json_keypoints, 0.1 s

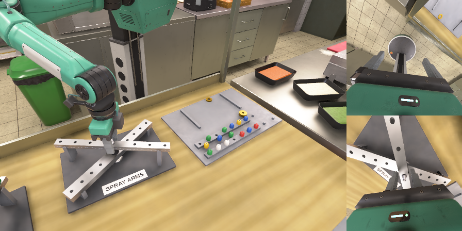R 445 -655 84, 0 0 -100, -52 85 0, 36. L 371 26 353, 1 0 -100, 0 -100 0, 110. Base. Camera 823 -899 549, -42 64 -65, 83 56 1
{"right": {"points": [444.6, -655.5, 203.6, 459.6, -679.2, 83.7, 430.4, -631.6, 83.6]}, "left": {"points": [370.1, 26.2, 472.6, 370.8, -39.2, 352.8, 370.8, 90.8, 352.4]}, "base": [0.0, 0.0, 0.000]}

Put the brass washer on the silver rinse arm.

{"right": {"points": [444.9, -655.9, 210.1, 460.1, -679.5, 90.1, 430.8, -631.9, 90.1]}, "left": {"points": [369.7, 26.5, 472.8, 370.6, -39.0, 353.1, 370.6, 91.0, 352.6]}, "base": [0.2, -0.1, 0.000]}
